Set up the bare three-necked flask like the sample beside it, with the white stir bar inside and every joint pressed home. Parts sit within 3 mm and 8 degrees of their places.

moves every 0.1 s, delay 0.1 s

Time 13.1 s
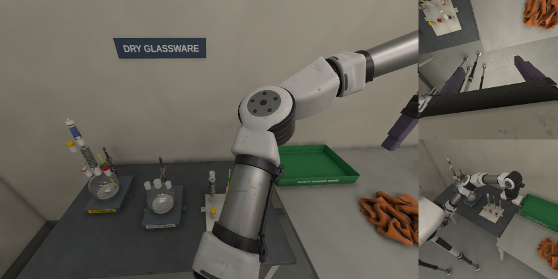C535 R606552317501600499600499506110e526535317

B509516493
B507512495
B504508497
hold
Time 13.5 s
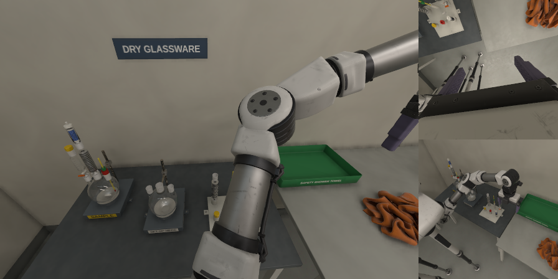C535 R606552317501600499600499506110e525535317

hold
hold
hold
hold
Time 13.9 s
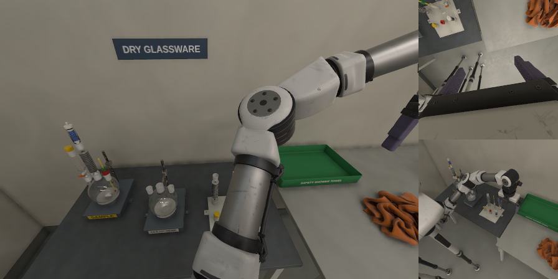C535 R606552317500600499600500506110e525535318

R491507503
R481516506
R470525511
R464530514
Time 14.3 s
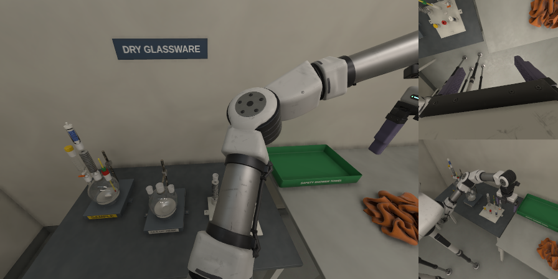C535 R600556319501600500600499506110e520537320

R460535515
R460537515
R460538516
R460538516499500501460
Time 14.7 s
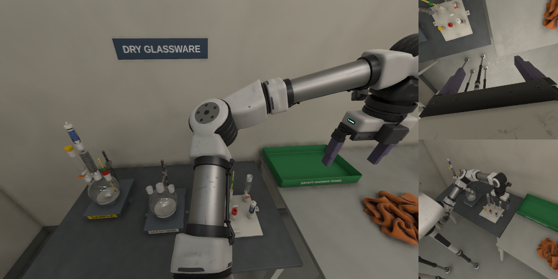C535 R584572325501600500600499506110e501545328

R461538515499499501460
R462539515500499500460
R462540515500500500500e454513496
R463541516e456509492
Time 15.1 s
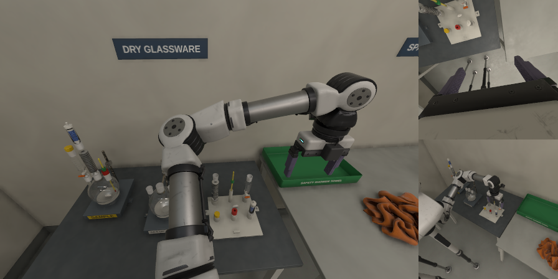C535 R567588332501600500600499507105e482555331

R464541515499500500466e460517493
R465542516
R466543516
R467544515
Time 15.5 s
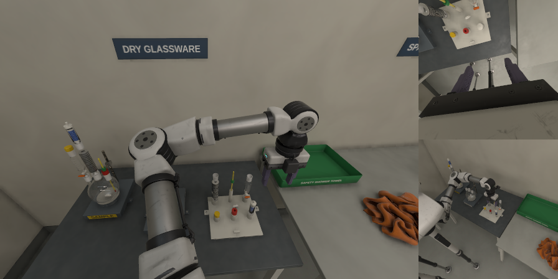C535 R552606339501600499600499507070e464562328

R468545515
R470546515
R472546515500499500500
R474547515
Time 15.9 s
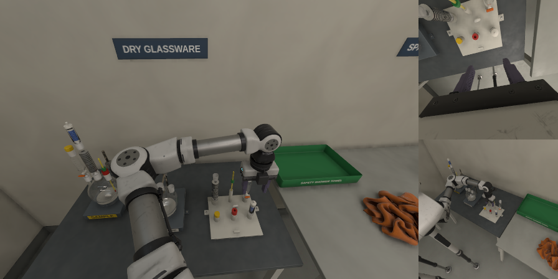C535 R539626346501600499600499507064e451574324

R477549515
R480551515
R484553514
R489553512
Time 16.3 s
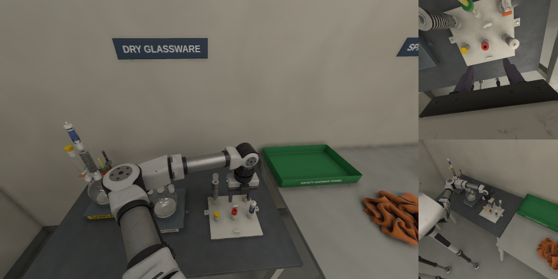C535 R529648352501600499600499507064e444585320

R495549509
R500544507
R502536503e506521501
R501527501
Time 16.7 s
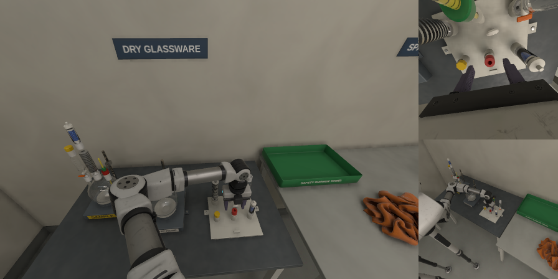C535 R527668356501600499600499507064e444595320

R500516500
R500507500
R500502500
hold
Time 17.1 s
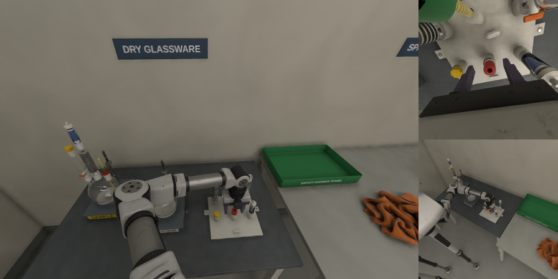C535 R528674356501600499600499507064e445600320

hold
hold
R502501499500500500471
R503502498500500500460
R503502498500500500460
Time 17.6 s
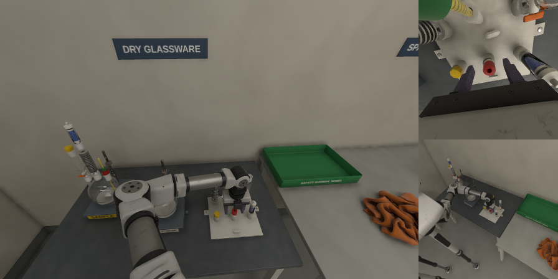C535 R528675356501600499600499507064e445600320

R501501499500500500460
R500500500500500500460
R499500500500500500460
R500500500500500500472
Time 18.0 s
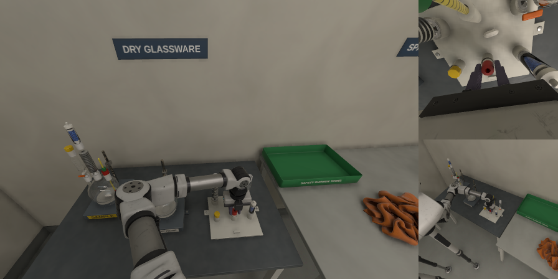C535 R528675355501600499600499508026e445600320

R500498500
R500489500
R500477500
R499466500
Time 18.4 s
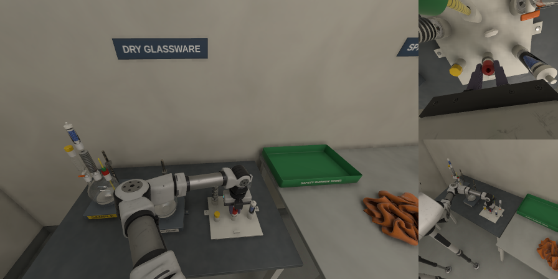C535 R528672355501600499600499508025e445599320

R495460500
R485458501e488479493
R475459502e482482487
R465462504
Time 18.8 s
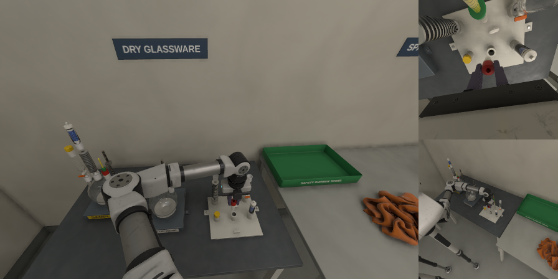C535 R524655356501600499600499507025e442591319

R458465504
R454469504
R453472505
R451474506
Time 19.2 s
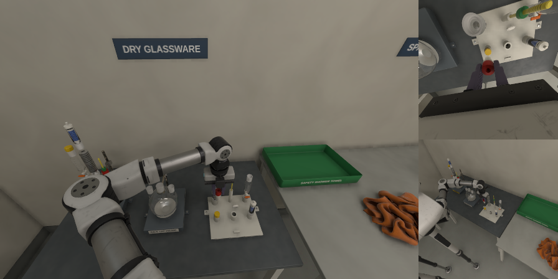C535 R506640357501600499600499507025e431583309

R450476505
R449478505
R449480506
R448482506499500501500
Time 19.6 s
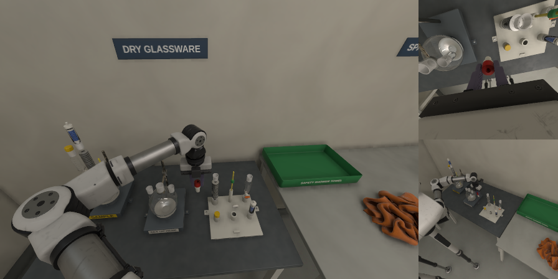C535 R484630360501600499600499507025e421578296

R448484506
R453488506
R460492505
R473499504
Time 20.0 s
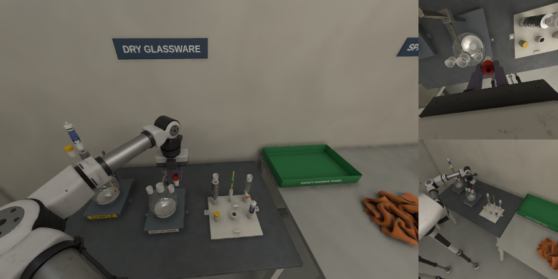C535 R463624362501600498600499507025e416575286

R485504502
R494506501
R498504500
R500502500
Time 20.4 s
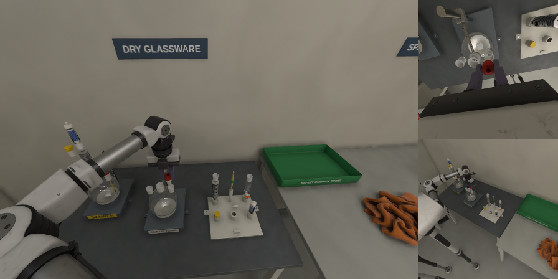C535 R457625363500600498600500507025e415576284

hold
hold
R502503499501500500500
R504506499
R503509499501500500500
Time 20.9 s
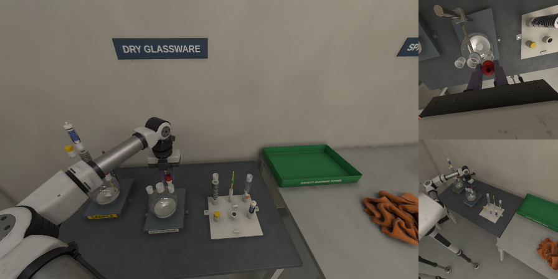C535 R458627363500600499600500508025e415576283

R501512500
R500514500
R500514500e499512500
R500514500e499511499
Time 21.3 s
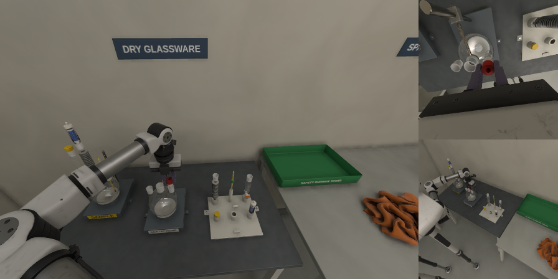C535 R458632363500600500600500508025e414579283

R500515500
R500514500
R500515500
R500516500
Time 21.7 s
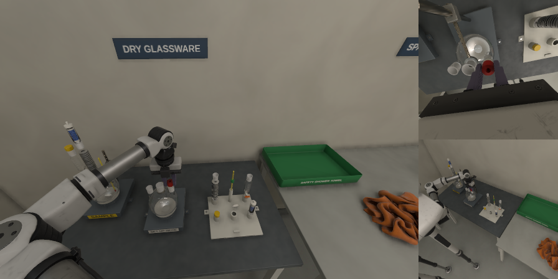C535 R458635364500600501600500508025e414581284

R500515500
hold
hold
R500505500
R500500500
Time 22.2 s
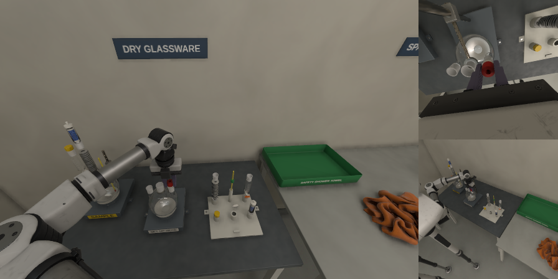C535 R458636363500600501600500507025e414582283

R500499500
hold
hold
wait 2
R500499500500500500510
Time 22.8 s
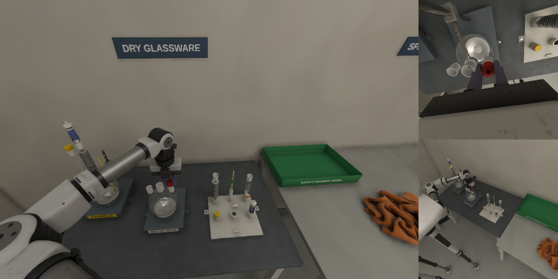C535 R458636363500600500600500507025e414581283

R500499500500500500508
hold
hold
hold
R500500500
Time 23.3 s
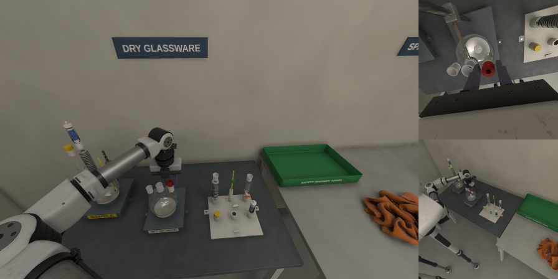C535 R458635363500600500600500507033e414581283

R500495500
R500485500
R505479501
R513480503
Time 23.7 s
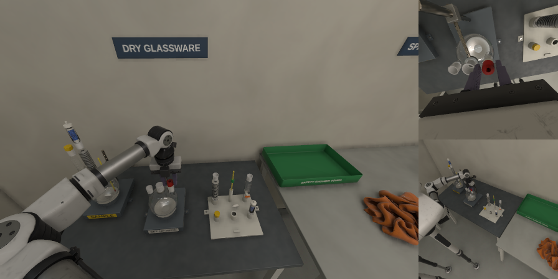C535 R458632363500600500600500507033e414580283

R527484506
R540487509
R549490510500500500509
R553493511
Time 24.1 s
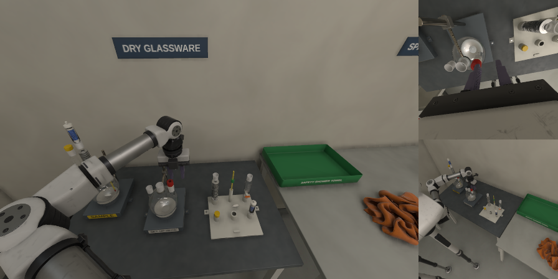C535 R469625365500600500600500507033e418575290

R555495512
R555496512
R555498512
R555499512
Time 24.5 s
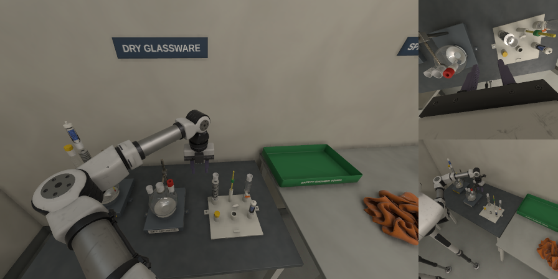C535 R492622370500600500600500507042e428573305

R554502513
R553505513
R545510511
R534515508
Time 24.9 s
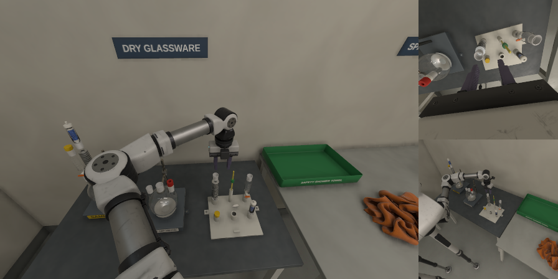C535 R516623375500600500600500508042e444572319

R521524506
R510534503
R503537501
R501531500
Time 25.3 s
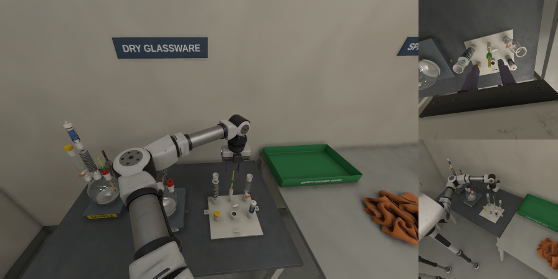C535 R526633378500600500600500508042e451576325

R500521500e500513501
R500512500e499510500
hold
R499501500
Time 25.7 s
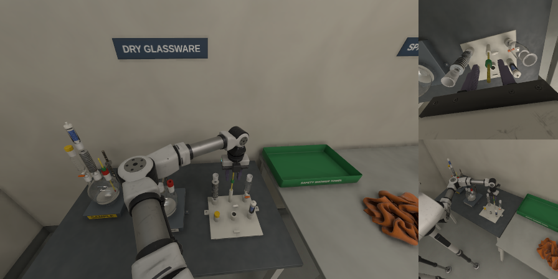C535 R526644377500600500600500507042e451583325

hold
hold
hold
R501498500500500500476
R501497499500500500460
